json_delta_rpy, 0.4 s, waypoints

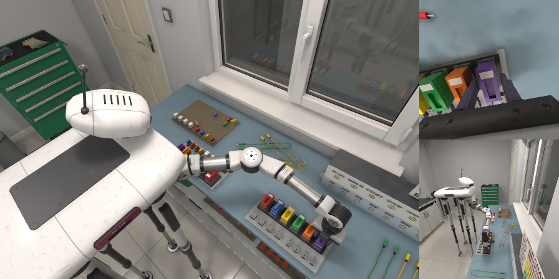R 509 -616 63, 0 0 -100, -1 -100 0, 44. Base. Camera 6 -587 1127, 43 51 -75, 67 -73 -10

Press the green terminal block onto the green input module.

{"arm": {"position": {"x": -0.5, "y": 0.0, "z": 18.1}, "rotation": {"roll": -0.3, "pitch": 0.1, "yaw": -0.1}}, "base": {"forward": 0.0, "left": 0.1, "turn_left": 0.0}}
